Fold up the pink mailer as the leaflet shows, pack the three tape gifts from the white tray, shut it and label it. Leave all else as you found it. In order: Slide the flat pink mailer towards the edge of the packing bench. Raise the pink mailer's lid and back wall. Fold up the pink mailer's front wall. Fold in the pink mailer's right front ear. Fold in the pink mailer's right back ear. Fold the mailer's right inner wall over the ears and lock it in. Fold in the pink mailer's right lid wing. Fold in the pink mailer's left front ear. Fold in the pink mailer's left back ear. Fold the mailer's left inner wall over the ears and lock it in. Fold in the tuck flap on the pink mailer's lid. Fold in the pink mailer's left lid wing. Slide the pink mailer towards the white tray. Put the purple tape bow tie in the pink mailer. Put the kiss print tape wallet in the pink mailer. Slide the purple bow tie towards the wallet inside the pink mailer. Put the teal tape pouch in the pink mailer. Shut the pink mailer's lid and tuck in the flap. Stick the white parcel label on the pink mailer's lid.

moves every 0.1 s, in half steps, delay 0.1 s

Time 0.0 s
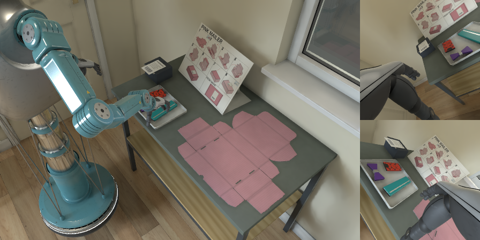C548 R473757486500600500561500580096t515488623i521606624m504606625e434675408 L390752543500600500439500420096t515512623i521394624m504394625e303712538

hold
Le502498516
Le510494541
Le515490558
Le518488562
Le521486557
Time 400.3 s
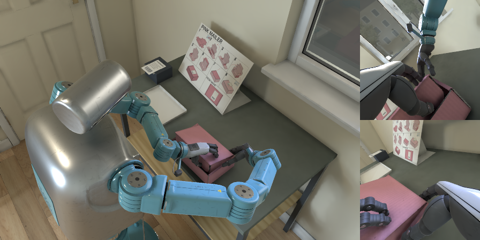C548 R549774442422562510538534586088t515495624i521598626m504597626e543713359 L526768435537592515415540465058t515488624i522415625m504416625e453739485

Ri500497500m500499500 L486514488493500519500i499503500
R502500498m500501500 L488516490493502519500m500503500
R507498495i501501499m500503499 L493516493493502519500t500496500i500505500m500504500
R511496492i501504499 L497518496494500515500t500499501i500504500m500505500
R513496492 L497520496496500513500t500501501
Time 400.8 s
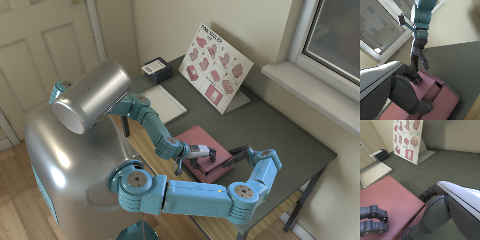C548 R549774441422562509537535586087t515494624i521595626m504598625e543713359 L523771433522597509410524463054t514485624i521416625m504415625e454740483

R511498494i500503500m500501500 L498522498497500509500t500503501i500502500m500504500
L500520502i501500500m500504500
R500500500 L500514502t501503500i500499500
Lt501503499
hold
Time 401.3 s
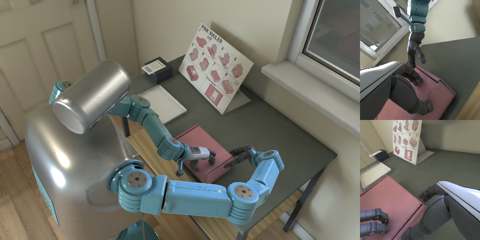C548 R551774440422562509537534586090t515494624i521599625m504599625e543713359 L522774432519598508409520463055t515488625i521418625m504417625e453741482

Li500499500
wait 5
Lm501502501
hold
hold
hold
R518478499t500505500i500496500m500495500 L500508500
R534456499t500510500i500491500m500490500
R542446500500498500500t500512500i500489500m500488500 Lm500501501
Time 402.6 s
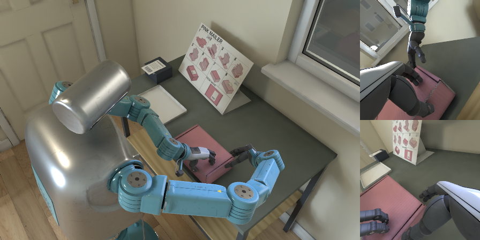C548 R551773440422562509537535586090t515495624i521599626m504599625e543712359 L522774432519598508409520463058t515490624i521417625m504417625e453741482

R538450498502496498500t500512500i500489500m500488500 L502508502
R526464500503492493500t500512500i500489500m500488500 L509508509
R512480500504488489500t500512500i500489500m500488500 L519508515e501490508
R504492501508482485500t500511500i500489500m500489500 L523508521
R498496502511478482500t500508500i500495500m500495500 L526508522m500496501
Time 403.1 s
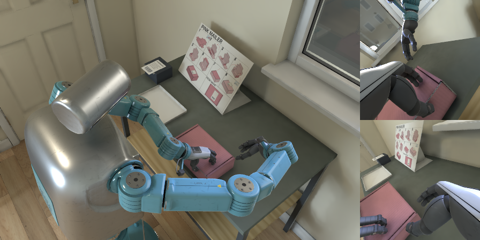C548 R560761440424565506534531589052t515514624i521581626m504580625e543708363 L524774433519598508409520463056t515490624i521417625m504421625e454740483

R494500503511476480500t500502500i500494500m500496500 L524508523m499497501
R494498503511476478500t500502500e502490498 L521502521m499497501
R494498501513476478500t500502499i500496499 L512482514e510476513
R494498501513476480500t500501500i500499500 L501462508m500496501e517458518
R494498501511476480500t500503500i500498500m500499500 L490454512502502498500m500499500e508464525
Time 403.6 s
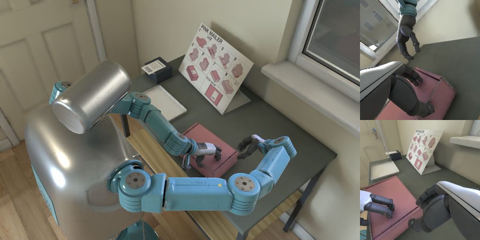C548 R560761440438578499518516597036t515521624i521572625m504572625e543707362 L529773438518598507409519463058t515490624i521417625m504417626e455737484

R492498499511476478500t500507499i500495499m500498499 L480464525501502496500m500501499e491482536
R492498501511474478500t499500500i500501500m500500501 L471478551503502491500m500501499e472494555
R494498501511474478500t500498500i500502500m500501500 L460488571504502489500e454500572
R492498501511476480500 L452492584506504487500e436506581
R492498499513476480500 L449492591508504485500e421510581
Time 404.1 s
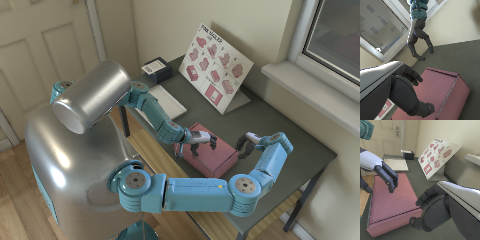C548 R559761440455589495497504600033t515524624i521571625m504572625e543706361 L523765448524597509410525465058t515490624i521417625m504417625e450732497

R494500499513476478500 L450492593508504485500e413504578
R492500499511476478500 L450494593508504485500e406494575
R492498499511474478500 L450494593508504485500e399486570
R492498499511474480500 L448492593508504485500e392482563
R493500497511476480500 L448492593506502485500e387478554
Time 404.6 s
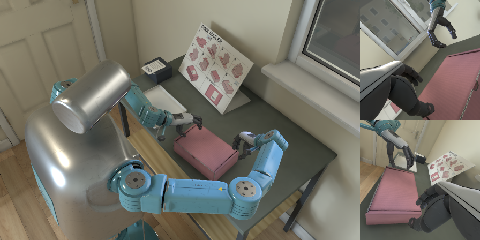C548 R557761440473596497477497597035t515522624i521571625m504572625e543705358 L511763470537592514413539470058t515490624i521417625m504416625e426732518

R493500497511476480500 L447494591506502487500e383476544
R491500497511476478500 L447496591508502487500e382474532
R492500499513476478500 L445498591508500487500e380472521
R494500499513476480500 L441500590506496487500e384470510
R493500497511476480500 L438502586504494487500e391468501
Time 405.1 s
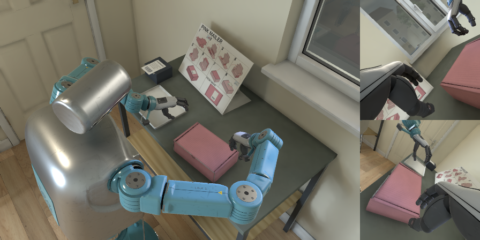C548 R556761440495600504452493588035t515522624i521571625m504572625e543705354 L496760497550584519419554476058t515490624i521417625m504416625e395725528

R496500499507480483500 L438506584504492487500e400468493
R496500499506484487500 L436506585504492487500
L436506585504490489500
R500500498502498498500 L436506585504490489500
R500500500 L438506584504490489500
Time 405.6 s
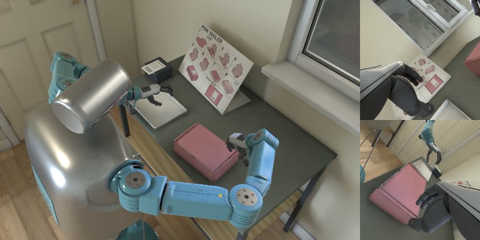C548 R555761439507599512438495578035t515522624i521571625m504572625e543705352 L479761520558577526428563473058t515490624i521417625m504416625e369717526

L436508585504490489500
L436506585506490487500
L436506583506492487500
L436506583504492487500
L438506582504490489500
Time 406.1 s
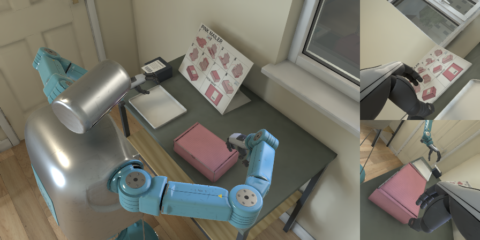C548 R555761439507599512438495578035t515522624i521571625m504572625e543705352 L462762543563569535437572470058t515490624i521417625m504416625e356708521

L438506584504490489500
L438506582504490487500
L439506578504490487500
L446508573502490490500
L466512558503488493500
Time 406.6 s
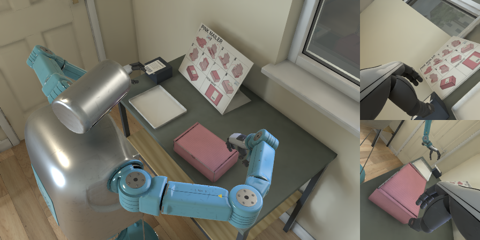C548 R555761439507599512438495578035t515522624i521571625m504572625e543705352 L445764565567560543448580469058t515490624i521417625m504416625e353705520

L488514542501486496500
L507518529500482498500
L515518520500482500500
L511512508500488500500
L505504503
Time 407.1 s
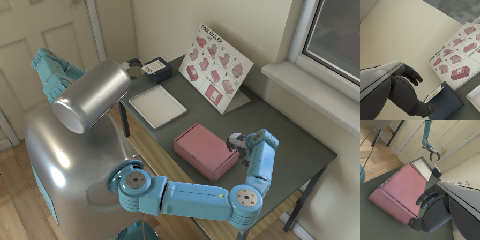C548 R555761439507599512438495578035t515522624i521571625m504572625e543705352 L442768577563558552456582463058t515490624i521417625m504416625e356710521

hold
hold
hold
hold
L507508509t500494500i500506500m500505500
L513516520502502500500t500488500i500511500m500511500
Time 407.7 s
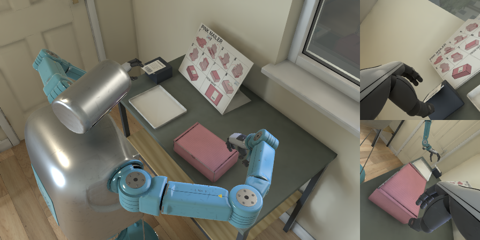C548 R555761439507599512438495578035t515522624i521571625m504572625e543705352 L443768577562558553457582462058t515490624i521417625m504416625e356711521

L518520526t500488500i500512500m500512500e526520510
L518518526500502500500t500489500i500511500m500512500
L518514524500502500500t500498500i500505500m500505500
L516514522t500498500i500504500m500504500
L515510518500502500500t500498500
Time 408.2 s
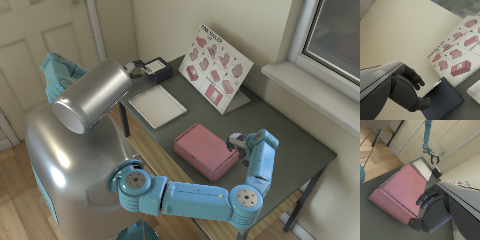C548 R555761439507599512438495578035t515522624i521571625m504572625e543705352 L448773584563557552456582464031t515477624i521431625m504431625e362716524

L517506516t500497500i500501500
L517504516t500497499i500503499m500501499
L517502516t500499500i500499500m501500500
L516502514t500498500i500502500m500501500
L516500512t500495499i500503499m500502500
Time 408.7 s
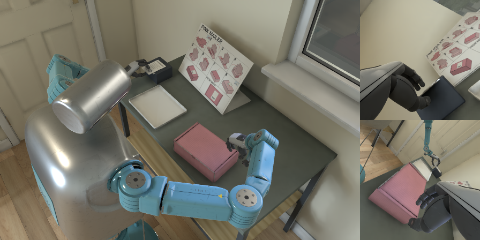C548 R555761439507599512438495578035t515522624i521571625m504572625e543705352 L452774588564557552456582464026t516474624i521434625m504433625e367720525

L509500509t500492498i500506498m500503499
Lt500501500i500498500m500499500
hold
Lm500498501
Lt500500501i500501501m500502501
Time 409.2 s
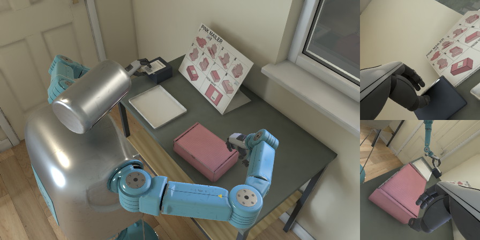C548 R555761439507599512438495578035t515522624i521571625m504572625e543705352 L454774589564557552456582464024t515472624i521434625m504433625e369721525

Lt500497500i500504500m500504500
Lt500496500m500505500
Lt500496500i500505500m500505500
Lt500497500i500504500m500505500
Lt499497500i500504500m500505500
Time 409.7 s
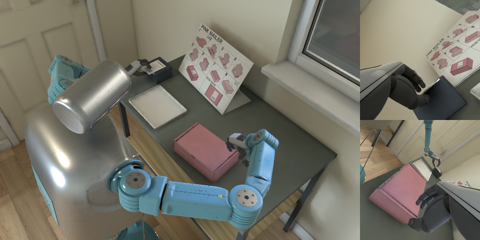C548 R555761439507599512438495578035t515522624i521571625m504572625e543705352 L454774589564557552456582464017t516470624i521437625m504438625e369721525

Lt499497500i500505500m500505500
Lt500497500i500505500m500505500
Lt500496500i500505500m500505500
Lt500496500i500505500m500506500
Lt500498500i500505500m500501499
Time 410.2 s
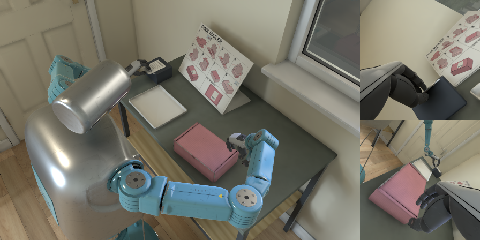C548 R555761439507599512438495578035t515522624i521571625m504572625e543705352 L454774589564557552456582464005t515465624i521445626m504445626e369721525

Lt501492497i500506497m500504497
Lt502482493i499512494m501507496
Lt503474488i498517491m501510495
Lt502479490
Lt502480491i497517492m500511495
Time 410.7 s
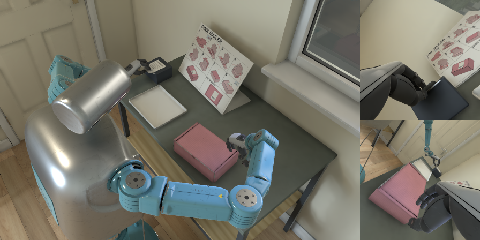C548 R555761439507599512438495578035t515522624i521571625m504572625e543705352 L454774590564556552456583464000t516459622i523447625m505446625e369721525

L499506496
L497494492i494516492
L491480491t504480491
L482466487
L477456481
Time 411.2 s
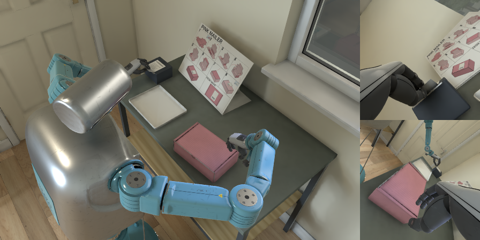C548 R555761440507599512438495578035t515522624i521571625m504572625e543705352 L453771589563557552456582464000t515458622i521449624m504448625e367719525

L477452481
L474450478
L470446476
L470444474
L475450480
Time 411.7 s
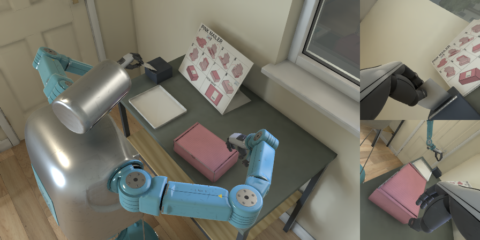C548 R555761439507599512438495578035t515522624i521571625m504572625e543705352 L446758583563557552456582464000t515458622i522449624m504449625e356708522

L481462485
L491478491
hold
L500500500
hold
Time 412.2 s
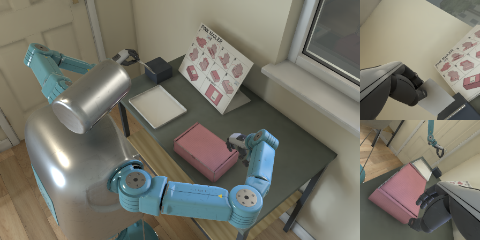C548 R555761439507599512438495578035t515522624i521571625m504572625e543705352 L442751580563557552456582464000t515458622i522449624m504449625e351701519

L501502496
L515500477
L531500455
L548498432500498500500
L558500418
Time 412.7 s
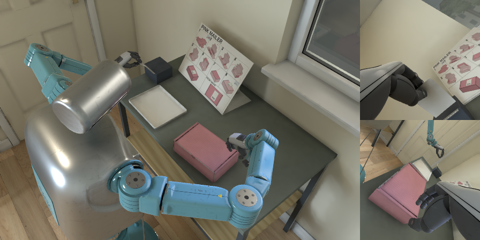C548 R555761440507599512438495578035t515522624i521571625m504572625e543705352 L446751575564557552456582464000t515458622i522449624m504449625e351702519

L562500414
L563500411
L563498409500498500500
L563498411
L563500411e556548520
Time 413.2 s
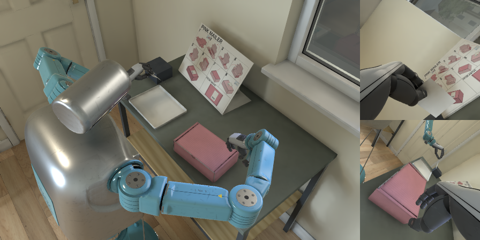C548 R555761440507599512438495578035t515522624i521571625m504572625e543705352 L463750550562557553457582463000t515458622i522449624m504449625e357709522

L563500411
L563498411500498500500
L561500412
L561500412t503481492i498516492m501509495e593566500
L563498411500498500500e602564494
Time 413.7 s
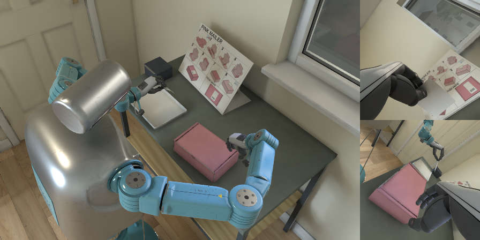C548 R555761440507599512438495578035t515522624i521571625m504572625e543705352 L478750528562557554457582462000t515458622i522449624m504449625e375724526

L563498411e606564482
L563498411e607560471
L561500410500498500500e607556461
L563500411e608550451
L563500409e603542444
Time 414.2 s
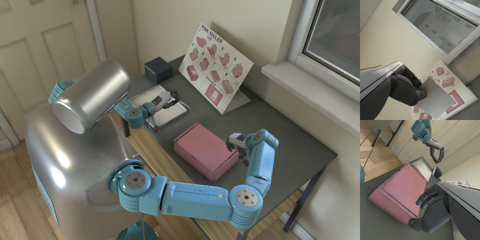C548 R555761440507599512438495578035t515522624i521571625m504572625e543705352 L495750505561557555458582461000t515458622i518449624m505449624e403741520

L561498410500498500500e599534436
L561498412
L563498411e576538415
L563498409500500500500
L563498409500498500500
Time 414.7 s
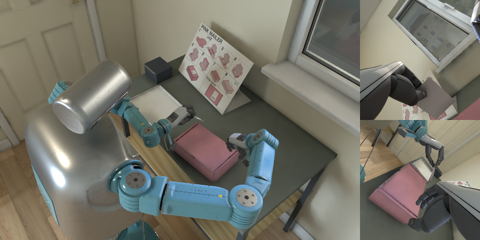C548 R555761440507599512438495578035t515522624i521571625m504572625e543705352 L514750478559558556458582461000t515458622i518449624m505449624e428751502

L561498412
L558500416e560494418
L548500430e548488434
L536498448500500500500
L520500473
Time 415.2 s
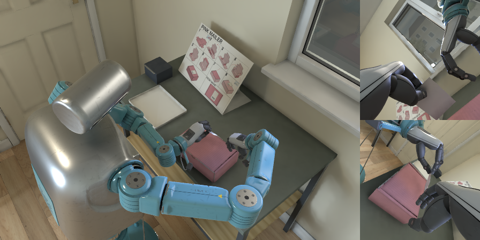C548 R555761439507599512438495578035t515522624i521571625m504572625e543705352 L527749459559557557459582460000t515458622i518449624m505449624e445752479

L507500491
hold
hold
L501512504505504505500
L501524506509508509500
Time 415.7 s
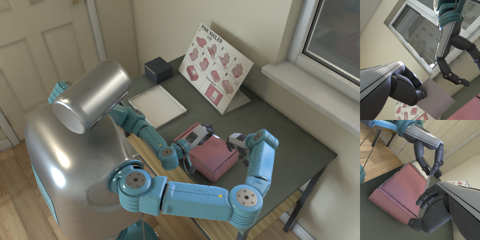C548 R555761439507599512438495578035t515522624i521571625m504572625e543705352 L530749455558557557458582461000t515458622i518449624m505449624e447751475

L501528504
L500524500502502502500t503481491i501517491m500508495
L500518500
L498514500
L491516493t502481492i498515493
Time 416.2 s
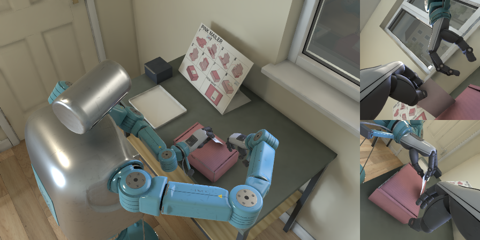C548 R555761439507599512438495578035t515522624i521571625m504572625e543705352 L530756456558557558454582465000t515459622i522450624m504449624e445753477

R497500505500496500500 L483520484
R483506523500486500500 L481526479
R467510546500478500500 L483530480i501517492m501507496
R452512558500482500500 L483534484e479524481
R444514559 L486536488e477524481
